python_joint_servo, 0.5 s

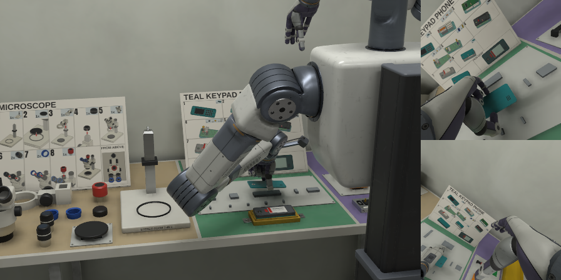R joints 115 15 -84 92 -101 93 -104, 543 30 1251, 0 0 -100, 100 0 0, 96, tips 15 -12 123, 21 106 124, 4 106 125, -13 107 122, -28 104 102. L joints 24 31 -49 112 9 -79 54, 503 118 821, 1 -2 -100, -100 0 -1, 28, tips 16 -18 107, 16 -77 108, 7 -45 63, -10 -43 56, -22 -42 51. Torso joints 731. Base. Camera -1024 553 1530, 93 -16 -33, -17 -99 -1
right.servo_j([2.015, 0.255, -1.467, 1.599, -1.763, 1.626, -1.813])
right.gripper.move(0.096)
right.move_thumb(0.015, -0.012, 0.123)
right.move_index(0.021, 0.106, 0.124)
right.move_middle(0.004, 0.106, 0.125)
right.move_ring(-0.013, 0.107, 0.122)
right.move_little(-0.028, 0.104, 0.102)
left.servo_j([0.416, 0.541, -0.858, 1.958, 0.164, -1.374, 0.947])
left.gripper.move(0.028)
left.move_thumb(0.016, -0.018, 0.107)
left.move_index(0.016, -0.077, 0.108)
left.move_middle(0.007, -0.045, 0.063)
left.move_ring(-0.010, -0.043, 0.056)
left.move_little(-0.022, -0.042, 0.051)
torso.move(0.731)
base.move(0.000, 0.000, 0.000)

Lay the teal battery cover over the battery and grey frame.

right.servo_j([2.014, 0.255, -1.468, 1.600, -1.765, 1.626, -1.813])
left.servo_j([0.208, 0.679, -0.886, 2.270, 0.046, -1.452, 1.071])
left.gripper.move(0.013)
left.move_thumb(0.016, -0.024, 0.106)
left.move_index(0.017, -0.072, 0.106)
left.move_middle(0.007, -0.044, 0.063)
